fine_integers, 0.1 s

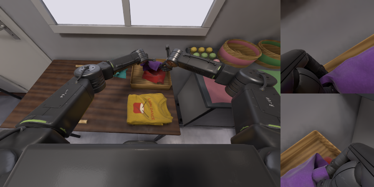R 655 -155 862, 39 58 -71, 42 -80 -42, 0, tips 12 31 106, 17 42 105, 3 41 107, -10 38 103, -23 40 91. L 706 -52 842, 17 -22 -96, -98 3 -18, 0, tips 15 -31 104, 19 -44 106, 4 -43 106, -11 -39 102, -23 -40 92. Base. Head 0 58. Camera 124 -1 1335, 53 0 -85, 0 -100 0
65538,-15516,86182,-24496,-4089,-7049,0,1231,3128,10552,1682,4213,10545,327,4064,10669,-1017,3848,10254,-2300,3973,9150,70571,-5248,84189,21245,-22269,4304,16,1467,-3070,10426,1873,-4436,10620,426,-4255,10604,-1079,-3889,10241,-2271,-4034,9188,0,0,0,17,10109

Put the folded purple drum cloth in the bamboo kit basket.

65440,-15504,86239,-24494,-4090,-7052,0,1466,5126,9777,1637,3074,10068,394,3401,10337,-1015,3866,10251,-2278,3997,9121,70552,-5299,84250,21233,-22249,4247,0,1548,-5542,9308,1574,-2658,9818,371,-3445,10154,-1054,-3798,10196,-2279,-4073,9188,-7,-2,2,30,10097
